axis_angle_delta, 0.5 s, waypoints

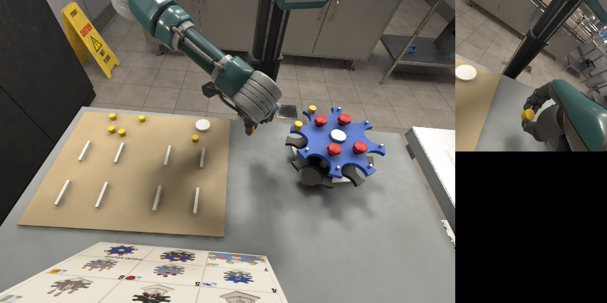R 403 -202 142, 0 -1 -100, -87 49 -1, 13, tips 15 32 124, 24 60 125, 6 61 125, -9 41 58, -21 41 52. Base. Camera 808 -357 611, -58 13 -81, 17 98 4

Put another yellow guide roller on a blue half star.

position: 7.8 11.3 4.2; rotation: 0.03 -0.02 -1.00 11.9; gripper: 0.0; thumb: 0.1 1.3 -0.4; index: -0.1 -0.7 -0.2; middle: 0.0 -0.7 -0.3; ring: 0.0 0.0 0.0; little: 0.0 0.0 0.0
base: 0.0 0.0 0.0
